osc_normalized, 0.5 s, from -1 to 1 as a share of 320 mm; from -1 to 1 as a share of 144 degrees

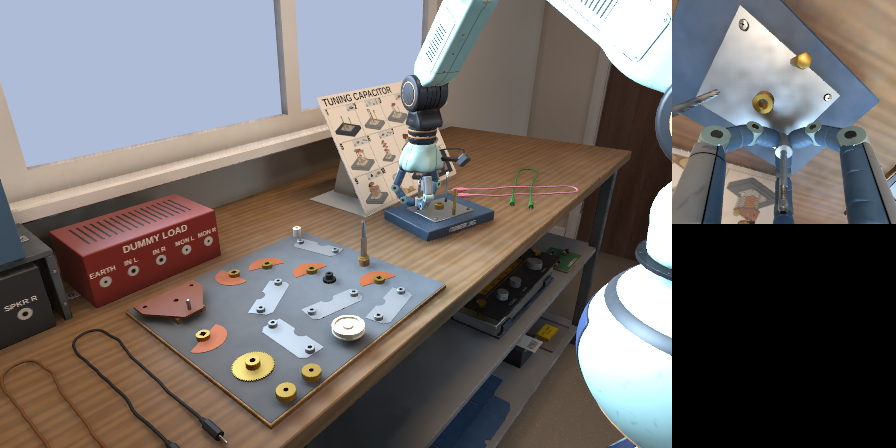R 496 -188 839, 0 0 -100, 11 99 0, 11, tips 0 -13 131, 11 7 131, -13 6 132. Base. Camera -57 641 1234, 64 -65 -40, -72 -69 -3

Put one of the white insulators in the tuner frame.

[-0.001, 0.000, -0.014, 0.000, 0.000, 0.000, 1.00, 0.000, -0.004, 0.002, 0.009, 0.006, 0.008, -0.009, 0.006, 0.007, 0.000, 0.000, 0.000]
